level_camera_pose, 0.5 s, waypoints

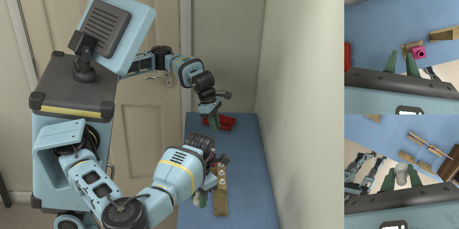R 56 851 812, 0 100 0, 58 0 -81, 32. L 154 898 1262, 26 95 -15, -50 0 -87, 23. Base. Camera 1931, -2 55 83, 100 3 0
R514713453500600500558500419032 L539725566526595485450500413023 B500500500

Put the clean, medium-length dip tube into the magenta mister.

R514713453499600500558500419000 L538721517505600497449500414023
